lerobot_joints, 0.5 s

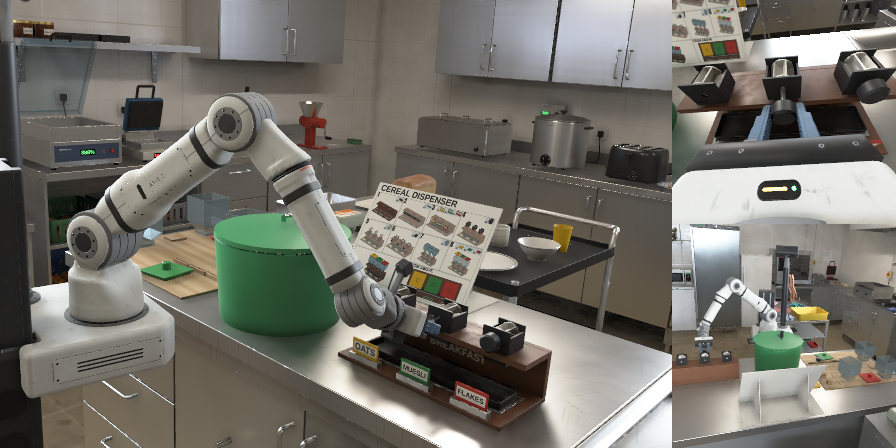R joints 61 45 100 91 58 39, 526 -449 132, 89 15 -43, 16 -99 0, 34. Torso joints 589. Base. Camera -387 -1312 641, 60 76 -25, 79 -61 5
{"j1.pos": 60.9, "j2.pos": 45.3, "j3.pos": 100.5, "j4.pos": 90.7, "j5.pos": 58.2, "j6.pos": 38.6, "grip.pos": 31, "t1.pos": 589.0, "forward.pos": 0.0, "left.pos": 0.0, "turn_left.pos": 0.0}

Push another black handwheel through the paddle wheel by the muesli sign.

{"j1.pos": 58.5, "j2.pos": 46.1, "j3.pos": 98.6, "j4.pos": 92.1, "j5.pos": 56.6, "j6.pos": 39.9, "grip.pos": 0, "t1.pos": 589.0, "forward.pos": 0.1, "left.pos": 0.0, "turn_left.pos": 0.0}
